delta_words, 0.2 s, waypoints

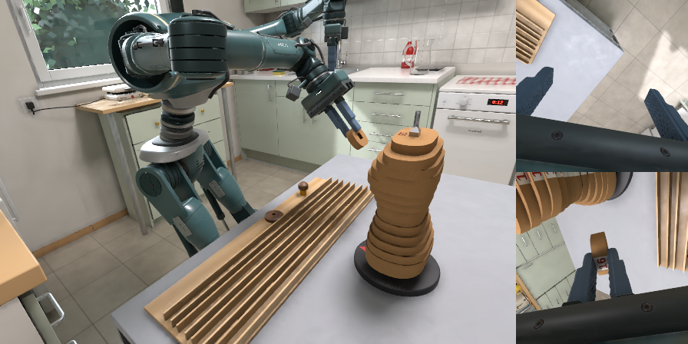R 196 195 629, 50 77 -41, -60 64 48, 15. L 238 90 1002, 0 100 0, 28 0 96, 110. Base. Camera 433, -3 41 91, 100 8 0

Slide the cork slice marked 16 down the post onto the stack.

R right 8 up 35 near 31 tipnear 7 tipright 8 close 15 L right 0 B500500500
